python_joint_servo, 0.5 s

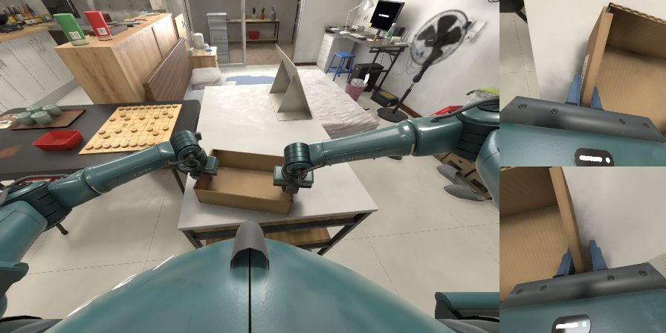R joints 92 32 -117 111 -115 71 94, 437 -138 28, 26 -12 -96, -15 -99 8, 25. L joints 56 39 -70 104 -129 82 51, 490 152 31, 30 -5 -95, -15 -99 0, 9. Torso joints 359. Base. Head 0 48. Camera 103 -1 506, 67 0 -74, 0 -100 0
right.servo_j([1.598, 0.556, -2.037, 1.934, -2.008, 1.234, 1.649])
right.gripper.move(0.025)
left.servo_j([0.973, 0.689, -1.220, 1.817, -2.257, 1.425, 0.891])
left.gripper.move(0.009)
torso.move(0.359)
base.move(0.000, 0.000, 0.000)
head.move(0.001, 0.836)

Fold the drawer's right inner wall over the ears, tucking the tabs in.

right.servo_j([1.588, 0.549, -2.051, 1.931, -2.048, 1.234, 1.674])
left.servo_j([0.944, 0.688, -1.242, 1.784, -2.286, 1.382, 0.881])
left.gripper.move(0.024)
torso.move(0.357)
